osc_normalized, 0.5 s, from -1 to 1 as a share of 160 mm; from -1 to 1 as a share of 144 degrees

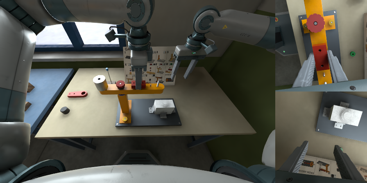R 530 -236 221, 0 0 -100, -9 100 0, 67. L 427 -4 268, 0 0 -100, 100 2 0, 31. Base. Head 0 50. Camera 132 -1 565, 64 0 -77, 0 -100 0

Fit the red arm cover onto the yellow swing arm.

[0.000, 0.000, 0.000, 0.000, 0.000, 0.000, -0.04, 0.000, -0.001, -0.018, 0.000, 0.000, 0.000, -0.05, 0.000, 0.000, 0.000, 0.000, 0.000]
